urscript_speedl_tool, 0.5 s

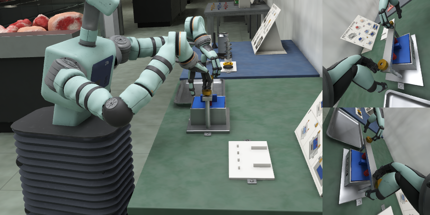R 104 413 1406, -1 100 0, 80 1 60, 40, tips 13 13 105, 20 65 106, 6 66 105. L 165 412 1626, 0 100 0, -60 0 80, 37, tips 13 -13 105, 19 -61 105, 5 -64 105. Base. Camera 558, -2 31 95, 100 6 0

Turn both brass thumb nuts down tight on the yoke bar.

speedl(in_tool([-0.034, 0.026, 0.000, 0.00, 0.00, 0.00]), a=5) # right
rq_move(128) # right
set_thumb([0.000, 0.000, 0.000]) # right
set_index([0.000, 0.000, 0.000]) # right
set_middle([-0.002, -0.004, 0.000]) # right
speedl(in_tool([0.038, -0.031, 0.000, 0.00, -0.01, 0.00]), a=5) # left
rq_move(127) # left
set_thumb([0.000, 0.000, 0.000]) # left
set_index([0.001, -0.001, 0.001]) # left
set_middle([0.000, 0.000, 0.000]) # left
set_base([0.001, 0.000, -0.001])
